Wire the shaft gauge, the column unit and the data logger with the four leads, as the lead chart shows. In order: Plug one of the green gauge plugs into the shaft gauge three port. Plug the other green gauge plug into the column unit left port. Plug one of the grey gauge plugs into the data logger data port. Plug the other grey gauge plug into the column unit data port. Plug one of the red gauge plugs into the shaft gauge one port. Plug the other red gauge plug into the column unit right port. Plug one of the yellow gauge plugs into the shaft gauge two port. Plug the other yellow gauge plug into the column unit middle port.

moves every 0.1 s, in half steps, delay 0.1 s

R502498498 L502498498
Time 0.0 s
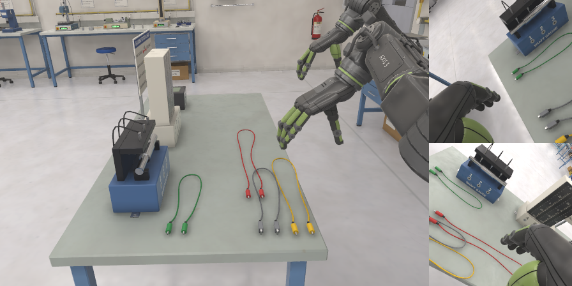C525 R573568506501600500400501504096t515488623i521606624m504606625r487607622l472604602e651560541 L545579415500600499600500496096t515512623i521394624m504394625r487393622l472396602e566547338

R502492498 L502492498
R502476498e502480500 L504478497e500480502
R502460498e500466500 L504462497e500464502
R501452496e502456500 L502454498e500458502
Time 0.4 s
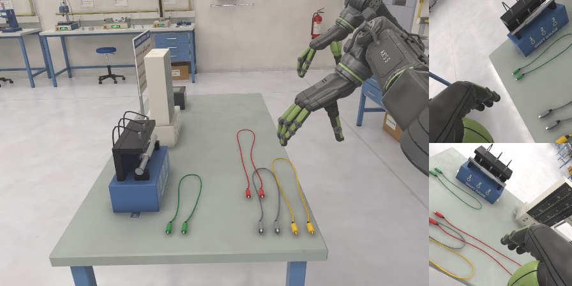C525 R573565506501600500400501504096t515488623i521606624m504606625r487607622l472604602e651557541 L545576415501600499600499496096t515512623i521394624m504394625r487393622l472396602e566545338

R501458496e502458500 L502460498e498462502
R502468498e492478503 L502468498e498466500
R502484498e487498504
Re494506503
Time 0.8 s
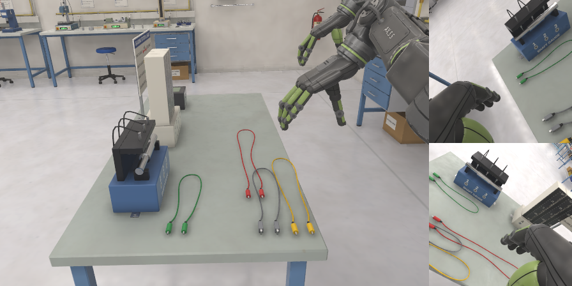C525 R573557506501600500400501504096t515488623i521606624m504606625r487607622l472604602e651549541 L545568415500600499600500496096t515512623i521394624m504394625r487393622l472396602e566536338

R504498497 L504498497
hold
hold
B500499501
